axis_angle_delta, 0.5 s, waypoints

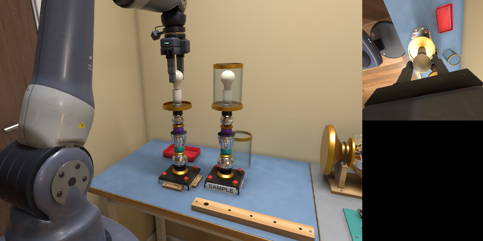R 531 14 377, 1 -1 -100, 100 8 1, 53. Base. Camera -122 -348 458, 84 45 -29, 46 -89 -4

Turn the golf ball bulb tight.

position: 0.0 0.0 0.1; rotation: -0.01 0.01 1.00 67.2
base: 0.0 0.0 0.0
